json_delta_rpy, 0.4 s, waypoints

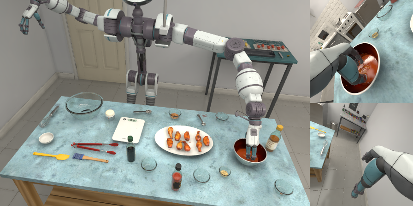R 192 -740 449, 1 0 -100, 94 -34 1, 119, tips 21 -14 152, 30 130 154, 6 130 155. L 627 830 50, 0 17 -99, -100 1 1, 46, tips 21 -24 153, 30 -91 154, 5 -91 155. Base. Camera 1605 468 1060, -78 -16 -61, -22 97 3

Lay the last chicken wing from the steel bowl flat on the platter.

{"right": {"thumb": {"thumb_x": -0.1, "thumb_y": 0.2, "thumb_z": 0.0}, "index": {"index_x": 0.0, "index_y": -0.1, "index_z": 0.0}, "middle": {"middle_x": -0.1, "middle_y": -0.1, "middle_z": 0.0}}, "left": {"position": {"x": 1.4, "y": -1.1, "z": -23.1}, "thumb": {"thumb_x": 0.1, "thumb_y": 0.1, "thumb_z": 0.0}, "index": {"index_x": 0.0, "index_y": -0.1, "index_z": 0.0}, "middle": {"middle_x": 0.0, "middle_y": -0.2, "middle_z": 0.1}}, "base": {"forward": 0.1, "left": 0.0, "turn_left": 0.0}}
